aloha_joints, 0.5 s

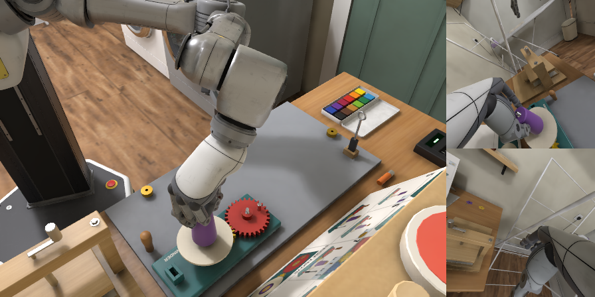R joints 100 43 -64 103 -108 94 -100, 562 7 291, 0 0 -100, 100 0 0, 104, tips 9 -10 133, 25 112 135, 7 113 135, -11 113 131. L joints 38 74 -18 96 103 -80 -36, 615 450 157, 0 2 -100, -50 87 2, 18, tips 14 -26 134, 17 -71 135, 7 -49 68, -12 -47 60. Torso joints 592. Camera 961 406 651, -68 17 -71, 27 96 -3
[0.661, 1.298, -0.312, 1.672, 1.800, -1.389, -0.629, 0.17, 0.014, -0.026, 0.134, 0.017, -0.071, 0.135, 0.007, -0.049, 0.068, -0.012, -0.047, 0.060, 1.751, 0.746, -1.120, 1.801, -1.878, 1.647, -1.746, 1.00, 0.009, -0.010, 0.133, 0.025, 0.112, 0.135, 0.007, 0.113, 0.135, -0.011, 0.113, 0.131, 0.592]

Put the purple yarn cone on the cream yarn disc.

[0.675, 1.301, -0.310, 1.669, 1.807, -1.401, -0.623, 0.20, 0.014, -0.023, 0.134, 0.016, -0.074, 0.136, 0.007, -0.048, 0.068, -0.011, -0.046, 0.060, 1.752, 0.747, -1.120, 1.803, -1.877, 1.647, -1.745, 1.00, 0.009, -0.010, 0.133, 0.025, 0.112, 0.135, 0.007, 0.113, 0.135, -0.011, 0.113, 0.131, 0.592]
